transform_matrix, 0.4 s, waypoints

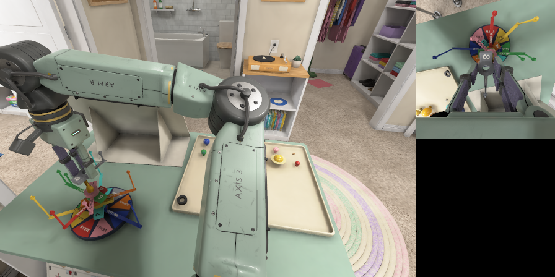R 589 270 190, 0 -1 -100, 45 90 -1, 31. Base. Camera 242 -6 533, 79 -6 -61, -7 -100 0
matrix: -0.895 0.445 -0.001 0.589 0.445 0.895 -0.006 0.270 -0.002 -0.006 -1.000 0.190; gripper: 0.031
base: 0.000 0.000 0.000

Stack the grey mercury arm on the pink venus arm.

matrix: -0.893 0.450 0.002 0.590 0.450 0.893 -0.001 0.286 -0.002 0.000 -1.000 0.185; gripper: 0.027
